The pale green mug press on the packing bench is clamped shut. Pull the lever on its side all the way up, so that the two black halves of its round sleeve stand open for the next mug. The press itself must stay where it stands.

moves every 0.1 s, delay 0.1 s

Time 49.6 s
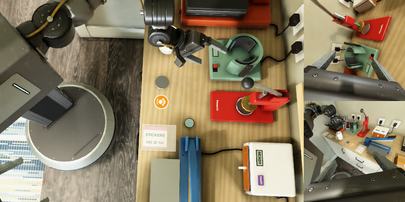C577 R432679243568555549563490423110e351669166 L554728342583553483446584501110e500679415

hold
hold
hold
hold
L499501502
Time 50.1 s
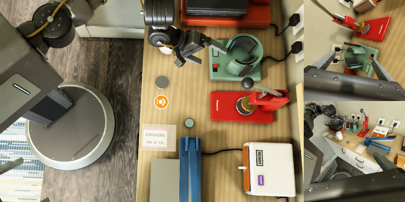C577 R432680243568555549563490423110e351669166 L554728342583553483446584501110e500679415

hold
hold
hold
hold
hold
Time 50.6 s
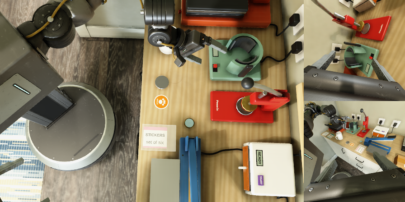C577 R432680243568555549563490423110e351669166 L554728342583553483446584501110e499679416

hold
hold
hold
hold
hold
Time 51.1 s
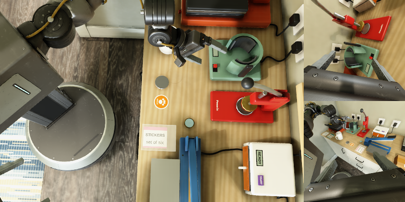C577 R432680243568555549563490423110e351669166 L554728342583553483446584501110e499679416

hold
hold
hold
hold
hold
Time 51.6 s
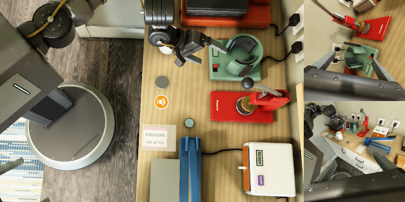C577 R432680243568555549563490423110e351669166 L554728342583553483446584501110e499679416

done
